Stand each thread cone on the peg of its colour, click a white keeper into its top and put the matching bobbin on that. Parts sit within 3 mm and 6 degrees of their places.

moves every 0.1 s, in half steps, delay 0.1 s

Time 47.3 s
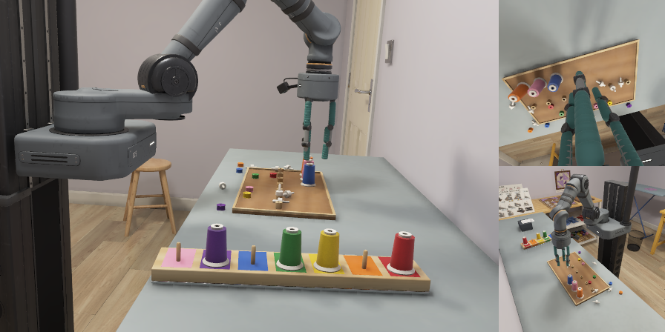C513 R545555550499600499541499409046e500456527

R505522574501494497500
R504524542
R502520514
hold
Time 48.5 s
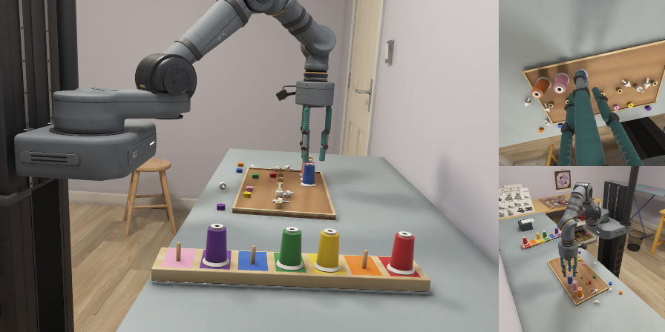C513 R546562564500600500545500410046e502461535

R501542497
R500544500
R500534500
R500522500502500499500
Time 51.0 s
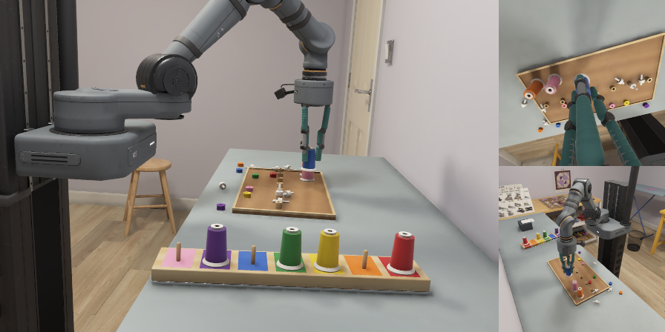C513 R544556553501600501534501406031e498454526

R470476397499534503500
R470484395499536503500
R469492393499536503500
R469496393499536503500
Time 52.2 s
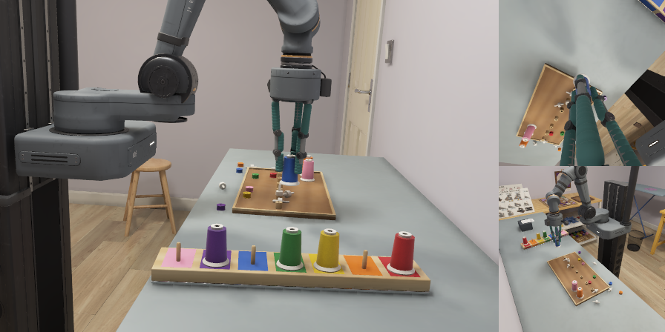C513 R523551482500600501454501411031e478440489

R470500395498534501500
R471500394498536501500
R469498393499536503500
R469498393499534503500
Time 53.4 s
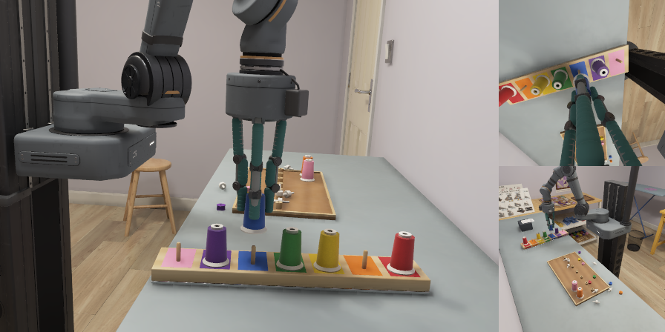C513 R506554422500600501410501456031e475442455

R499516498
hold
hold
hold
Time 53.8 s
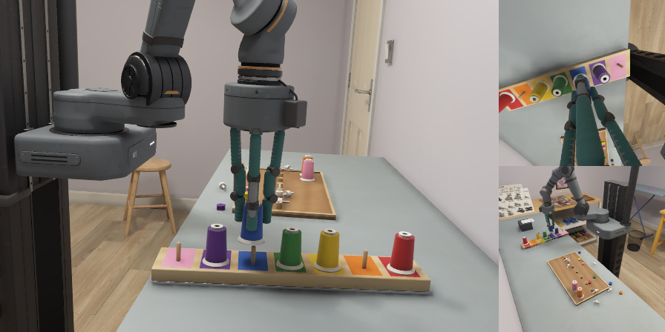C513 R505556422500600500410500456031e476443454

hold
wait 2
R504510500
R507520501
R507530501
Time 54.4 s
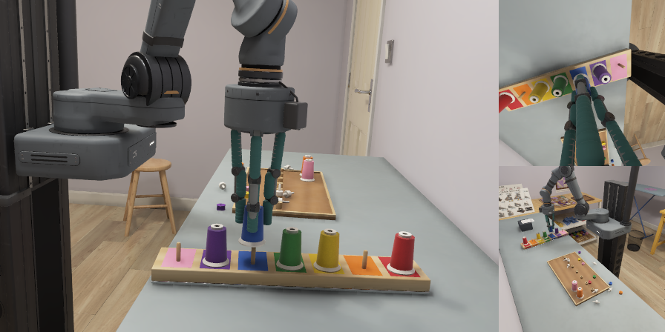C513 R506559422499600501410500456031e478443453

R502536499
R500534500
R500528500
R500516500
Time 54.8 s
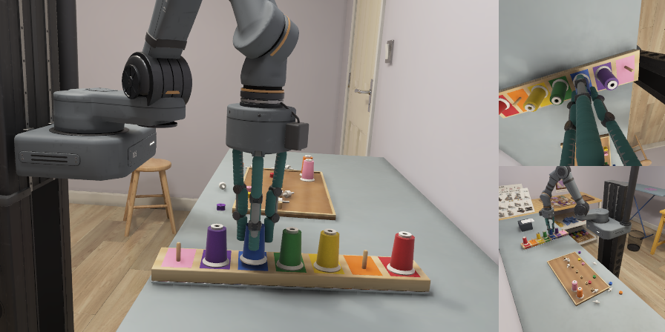C513 R506566422499600500410500456031e482446450

R500506500
hold
hold
R500502500500500500511
hold
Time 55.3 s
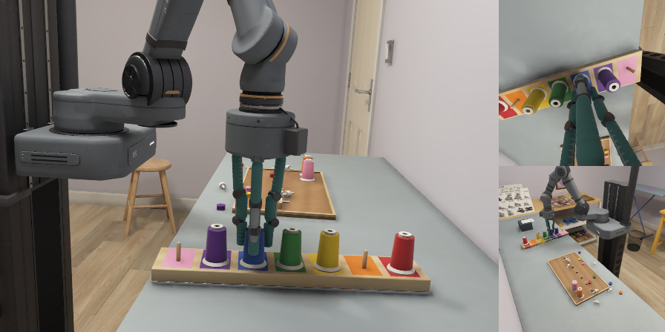C513 R506566422500600500410500456031e482446449

hold
hold
hold
hold
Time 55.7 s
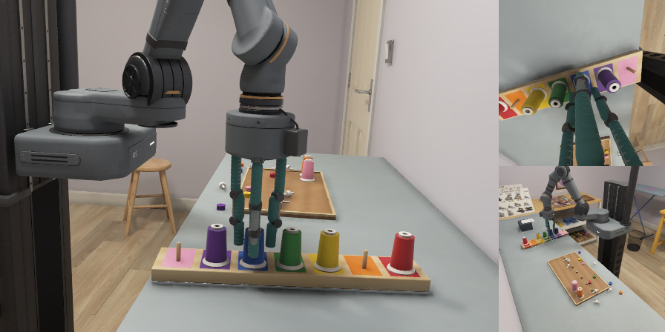C513 R506567422500600500410500456042e482446449

R500486500
R500464500
R505444515500498500504
R510434542500494500500
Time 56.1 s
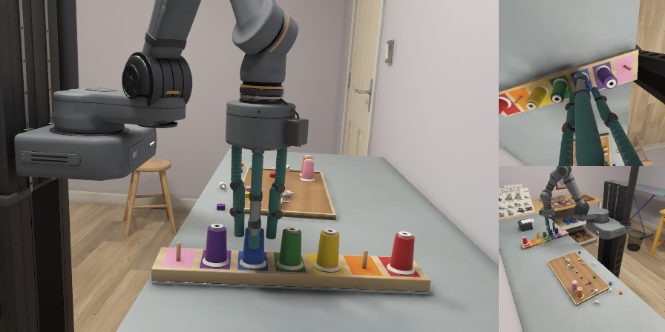C513 R507560423500600500411500455043e479444454

R519444570500486500500
R524466595501478502500
R527486607501472502500
R529496608501468502500
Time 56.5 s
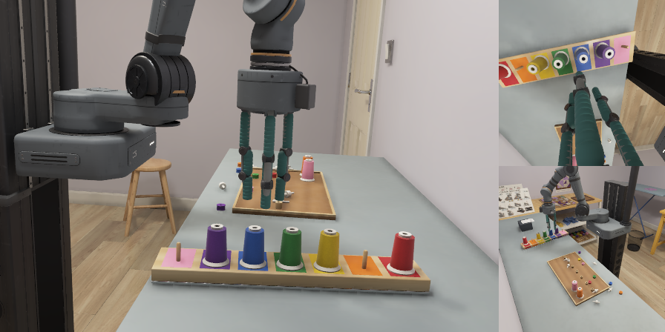C513 R512551441500600500418500443046e475440469

R529500608500466500500
R528502608502466499500
R528502608502466499500
R528504608503466501500
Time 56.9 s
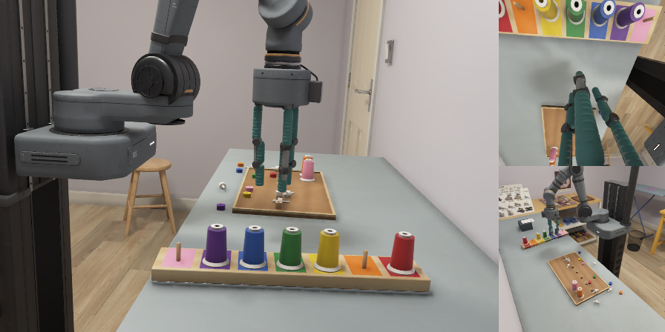C513 R518551464500600499435499424046e475439481

R529504608503466501500
R529502608502468499500
R529502606502468499500
R529502606502466499500
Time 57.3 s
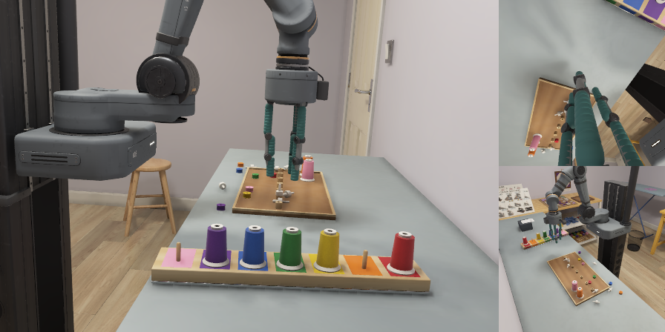C513 R525552490499600499459499409046e479440491

R529502608502466499500
R529502608502466499500
R528502608502466499500
R527502607502468499500
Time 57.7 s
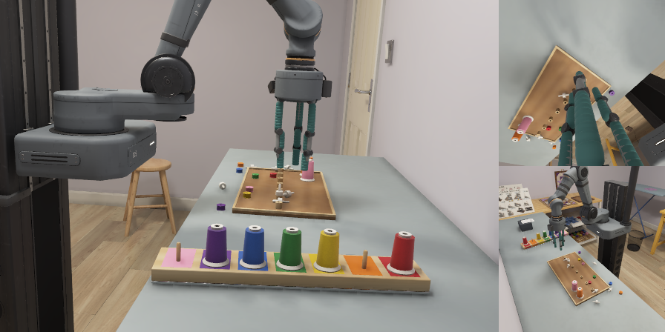C513 R531553514499600499483499401046e484442503

R529502606502468499500
R529502608502466499500
R528502608502466499500
R527502607502468499500
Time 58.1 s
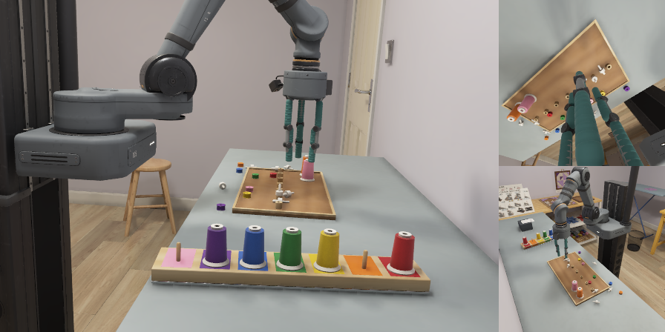C513 R537553537499600499508499400046e491446515

R529502606501468497500
R529504608501466497500
R529504608502466499500
R529504606502468499500
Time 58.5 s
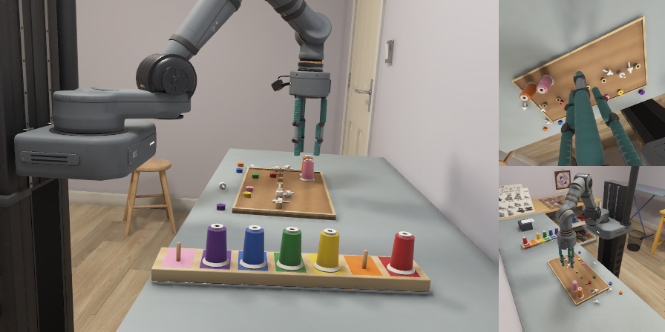C513 R543554560499600499533499405046e497454529

R529510601502472499500
R525518594502480499500
R519524570501490497500
R511524539503496497500
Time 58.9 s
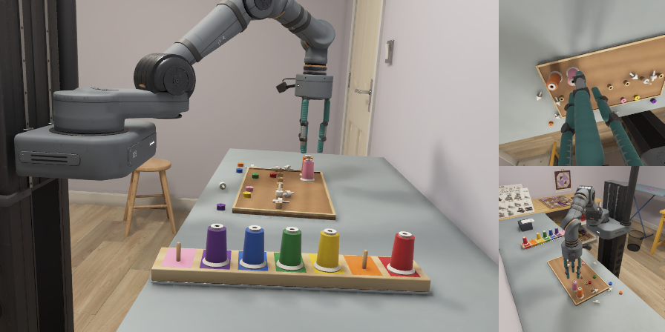C513 R547557576499600499544499410046e502466543

R508518512
hold
R502502499
hold
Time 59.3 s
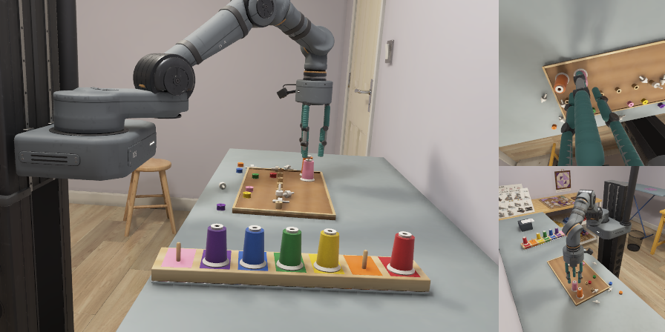C513 R548560578500600500545500410046e503468544

hold
hold
R500514500
R497530499
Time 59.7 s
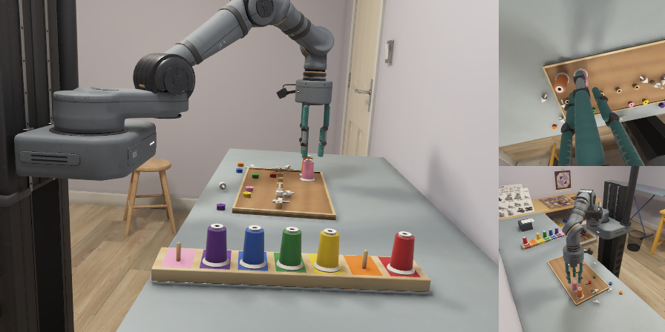C513 R548561578500600500544500410046e503468544

R497542499501500502500
R500544500
R501536502500500500500
R500524500
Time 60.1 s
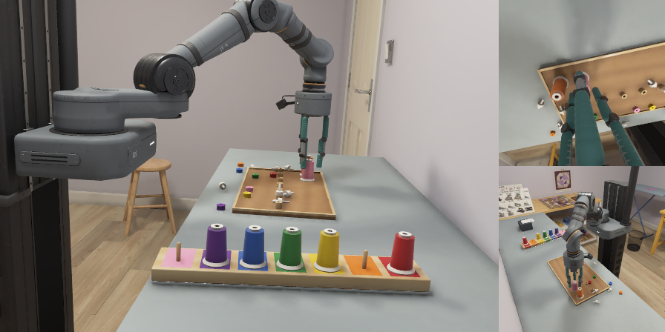C513 R547570578499600500544500410046e505471545

hold
hold
hold
R500500500500500500481
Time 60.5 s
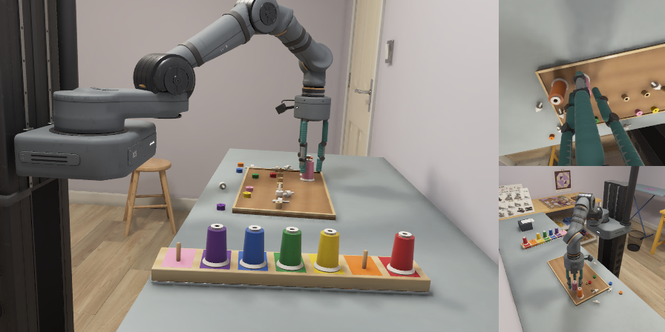C513 R547571578500600500544500410046e505472545

hold
hold
hold
hold
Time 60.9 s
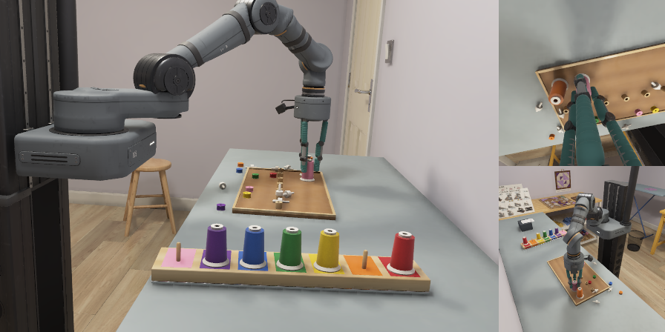C513 R547571578500600500545500410032e505472545

hold
hold
R500500500500500500505
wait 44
R500480500
R498456495500502500500
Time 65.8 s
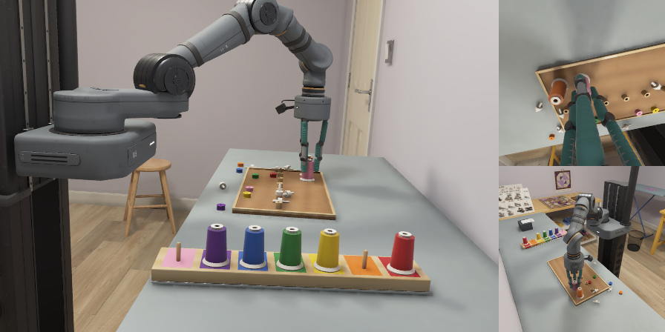C513 R547568578500600500544500410031e505471545

R488436473500506500500
R476430447500512500500
R468440425500518500500
R460458408499526503500
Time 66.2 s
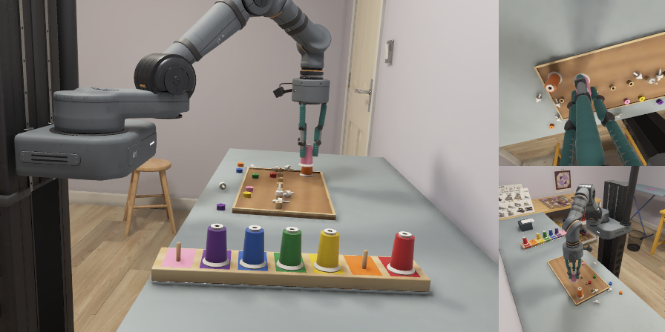C513 R542555566501600501535501406031e498458536

R457476401499530503500
R454484400499532503500
R453490398497532503500
R453494398497530503500
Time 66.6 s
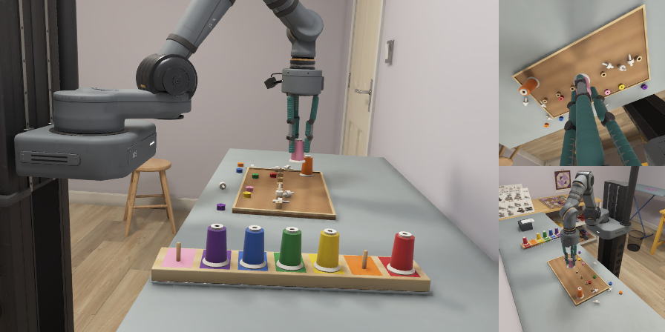C513 R532551544500600501512501401031e489447521

R456498399498530501500
R456500399498532501500e454474448
R453500398499532503500e454480453
R453498398499530503500e455482450
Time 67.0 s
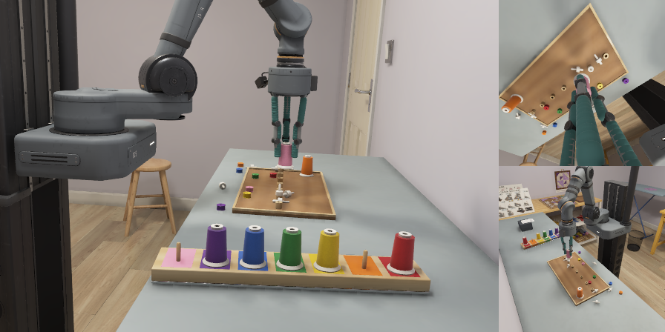C513 R524551525500600501492501400031e479441509

R454498400498530501500e457486449
R456498399496532502500
R455500397496532502500
R455500397499530503500
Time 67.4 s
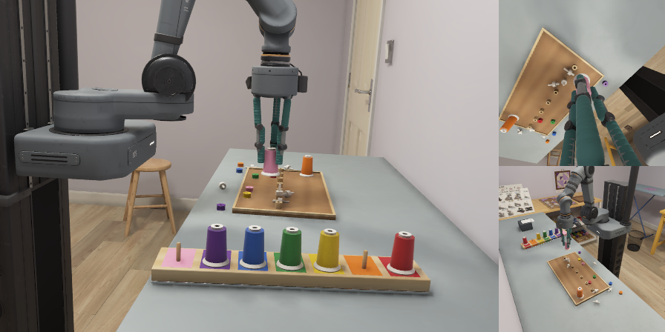C513 R514551504500600500469501405031e469438498

R453498398499530503500
R457498401498530501500
R466498421498524501500e477500502
R473498442496518502500e494500525
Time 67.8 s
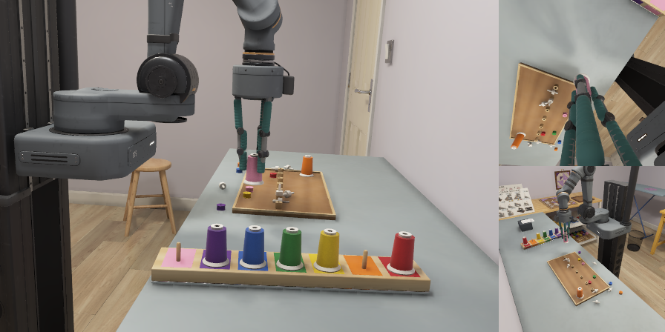C513 R504550482501600502449502414031e461438492

R479500455496514502500e501500522
R481500454496512502500e503502512
R474498437499518503500e503502501
R464498417498526501500e507500490
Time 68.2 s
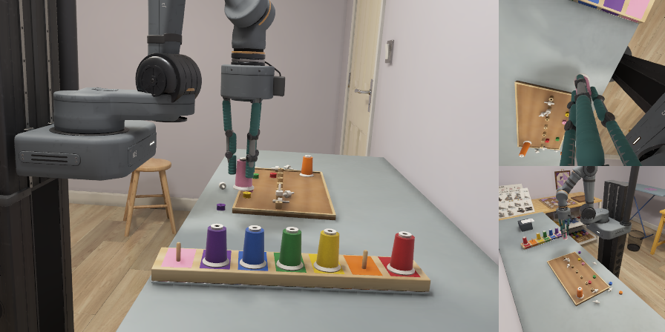C513 R500550473500600501440501420031e460438494

R458498403498530501500e514498483
R453498398499530503500e521500475
R453498396497530503500e524502465
R453498398496530502500e521502455
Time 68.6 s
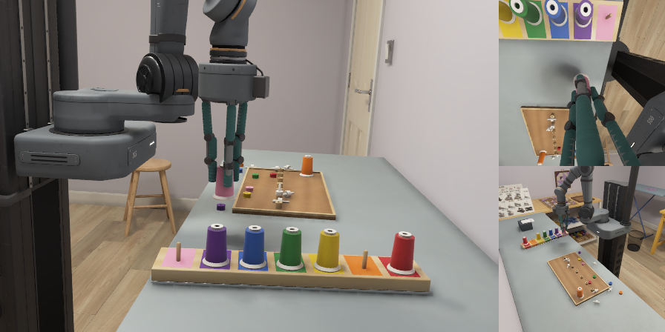C513 R491550452500600501424501435031e464438488

R453498398496530502500e516504444
R453500398498530501500e510506431
R458508403498524501500
R462518412498516501500
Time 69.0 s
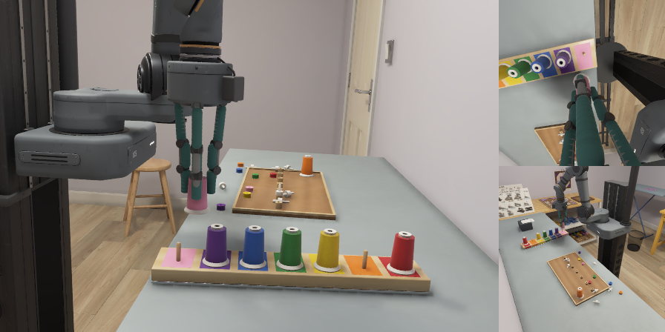C513 R481550431500600501412501452031e467439474

R474524437498508501504
R489526470
R497520493
hold
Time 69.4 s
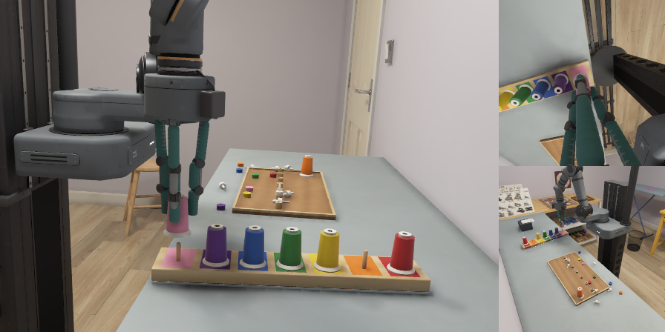C513 R477556422500600501410500456031e467441464

hold
R502500499
hold
hold
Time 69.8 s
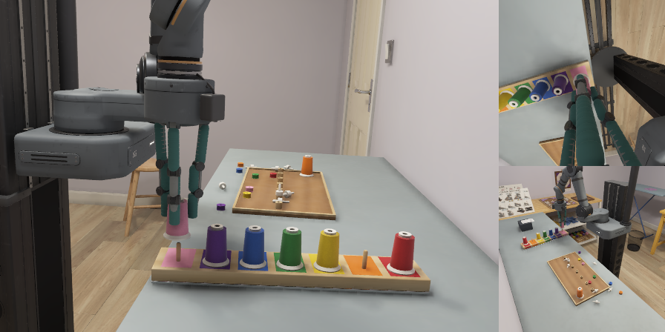C513 R477556422500600500410500455031e467441464

hold
R502510499
R504522500
R504532500
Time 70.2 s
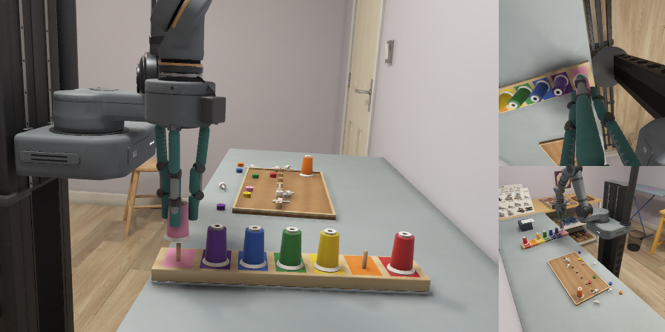C513 R478558422500600500410500455031e468442462

R502536499
R500536500
R500530500
R500518500
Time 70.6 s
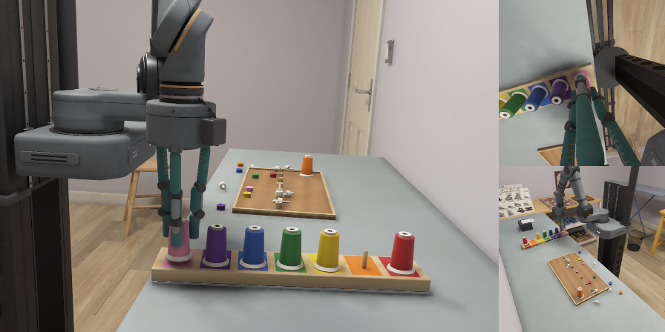C513 R478566422500600500411500455031e469444457

hold
hold
R500502500500500500511
hold
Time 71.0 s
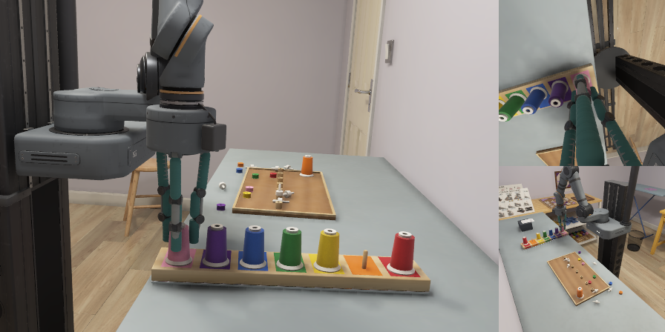C513 R478566422500600500411500455031e470445456

hold
hold
R500496500
R500476500
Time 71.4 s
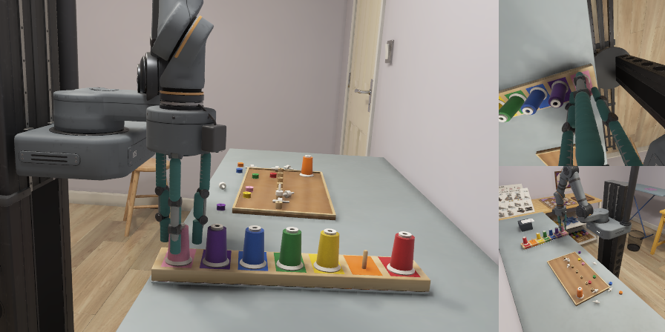C513 R478566422500600500411500455042e470445456

R502452504500500500504
R510438526
R522436554500498500500
R534454579500496500500
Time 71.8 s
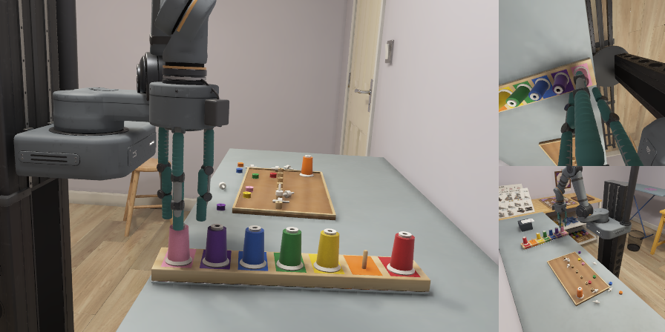C513 R481553429500600499411500455046e467440470

R540476596501492502500
R542492602503490501500
R545498603502490499500
R545500603502490499500e497502574
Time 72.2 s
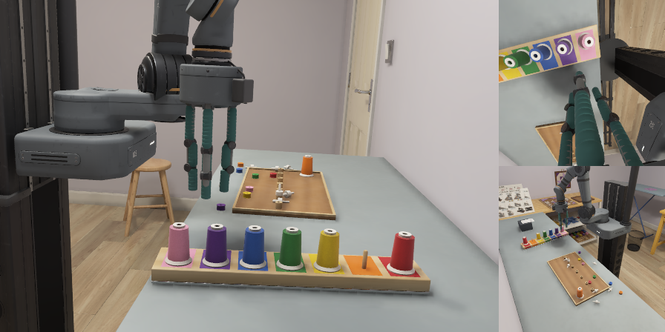C513 R489551448500600500414499449046e466438487

R543502604502490499500
R541502604500490500500
R543502599500490500500
R543502599502490499500
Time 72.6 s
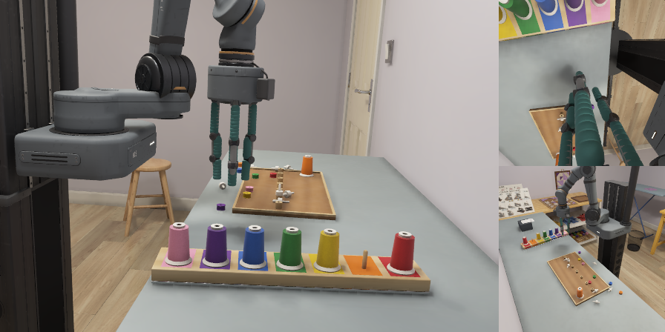C513 R499551473499600499418499443046e465439501

R545502603504490498500
R543502604502490499500
R542504602502490499500
R545502603503490497500
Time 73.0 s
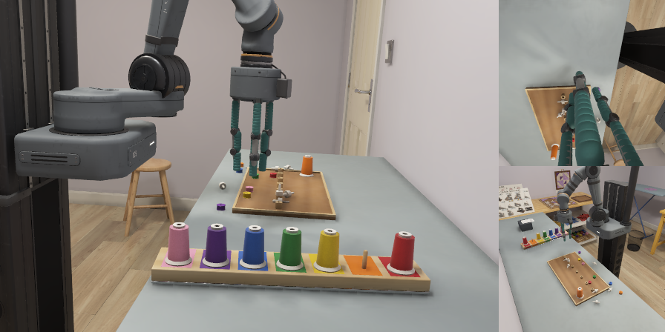C513 R507552492499600499422498437046e466439509

R545502603503490497500
R545502603502490499500
R544502601502490499500
R545502603504490498500
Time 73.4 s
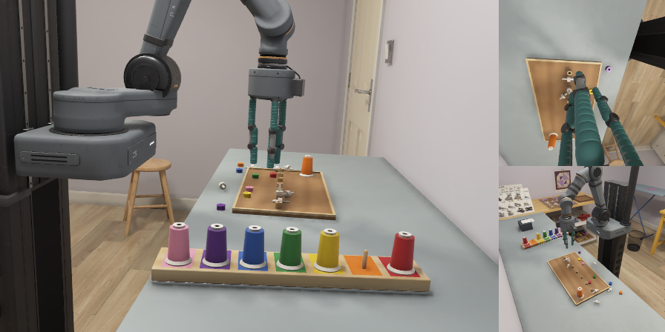C513 R518552517499600499427499431046e471442517

R543502604504490498500
R545502603502490499500
R545502603502490499500
R544502601502490499500
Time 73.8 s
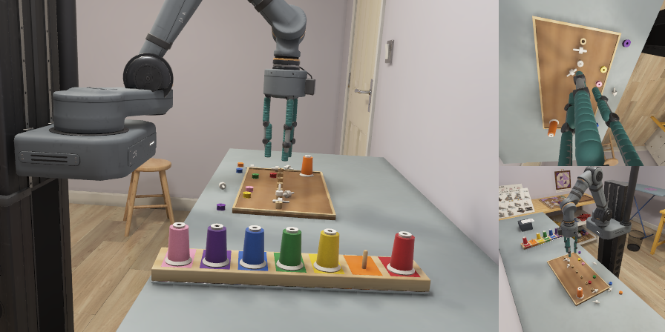C513 R526553536498600499432498427046e478446527

R544502601503490497500
R546502600503490497500
R546502600502490499500
R547502602502490499500
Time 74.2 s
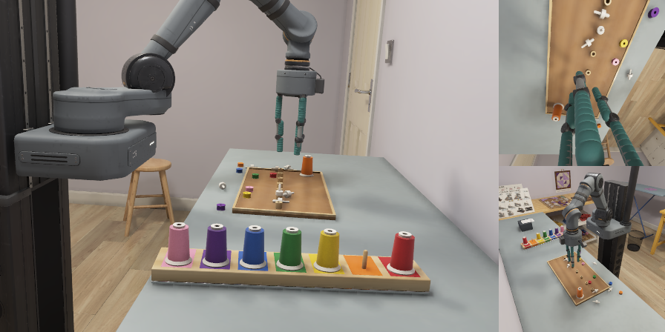C513 R534553558499600499437498422046e486453538

R547502602504490498500
R546504600504490498500
R545506598502492499500
R542514593502494499500
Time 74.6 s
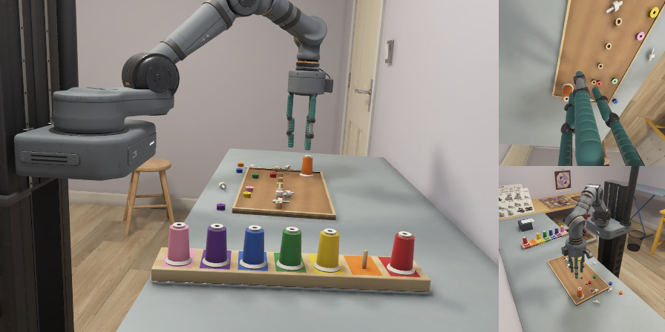C513 R544554580499600499443498418046e496466550

R538522579
R527526549503498497500
R514524520
R507514506
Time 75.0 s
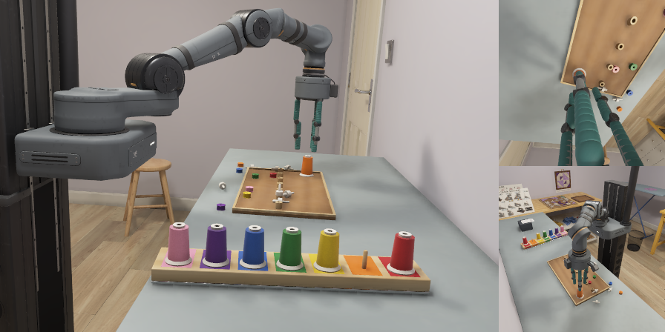C513 R548559592500600499444499417046e502480556

hold
hold
hold
hold
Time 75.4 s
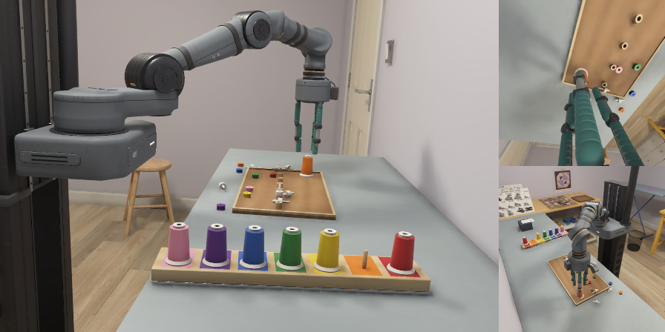C513 R549560592500600500444500417046e502480556

R500514500
R500530500
R500544500501500502500
R502546499
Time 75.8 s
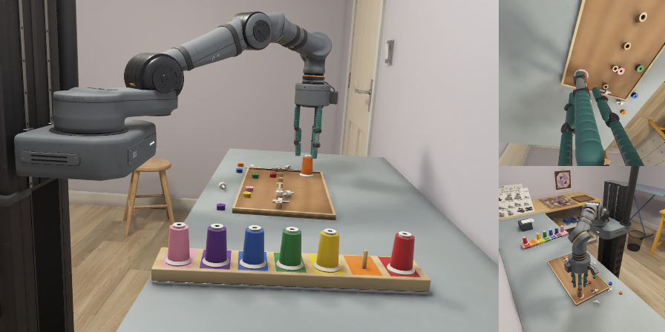C513 R549565592499600500445500417046e502482557

R502536499
R500522500
hold
R500502500
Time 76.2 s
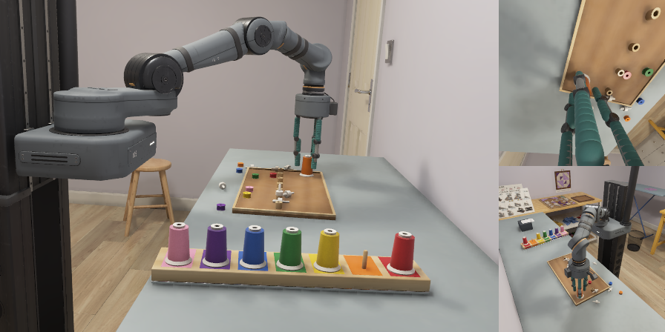C513 R549571592499600500444500417046e503484557

hold
R500500500500498500481
hold
hold
hold
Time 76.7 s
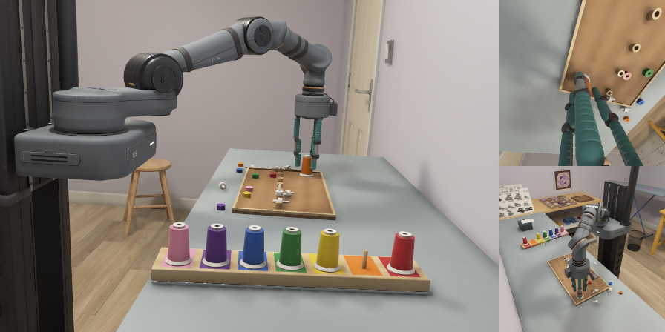C513 R549571592499600500445500416033e503483557

hold
hold
hold
R500500500500500500494
hold
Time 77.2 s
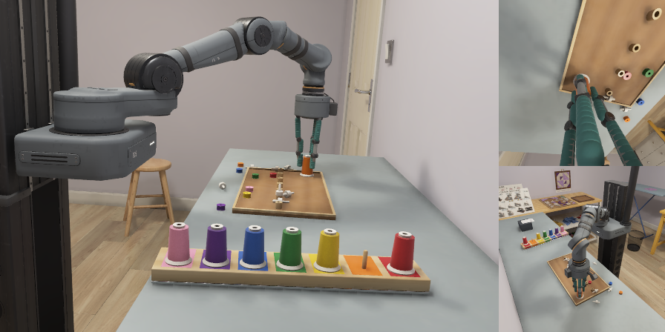C513 R549571592499600500445500416031e503483557

hold
hold
hold
R500478500
R501456493500502500500
